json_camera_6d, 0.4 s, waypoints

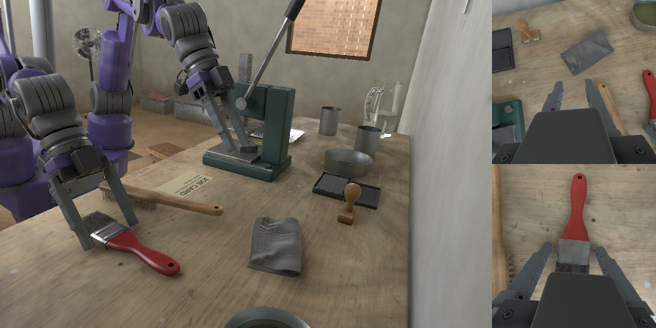R -223 108 507, 43 90 5, -52 29 -80, 72. L -17 -41 574, 41 91 2, -57 27 -78, 34. Camera 325, 7 -92 -38
{"right": {"position": [-0.223, 0.108, 0.507], "rotation": [0.739, -0.319, -0.594, -0.522, 0.287, -0.803], "gripper": 0.072}, "left": {"position": [-0.017, -0.041, 0.574], "rotation": [0.714, -0.309, -0.629, -0.566, 0.275, -0.778], "gripper": 0.034}}

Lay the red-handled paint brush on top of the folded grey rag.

{"right": {"position": [-0.223, 0.108, 0.507], "rotation": [0.734, -0.328, -0.595, -0.522, 0.289, -0.803], "gripper": 0.032}, "left": {"position": [-0.017, -0.041, 0.574], "rotation": [0.714, -0.309, -0.629, -0.566, 0.275, -0.778], "gripper": 0.034}}
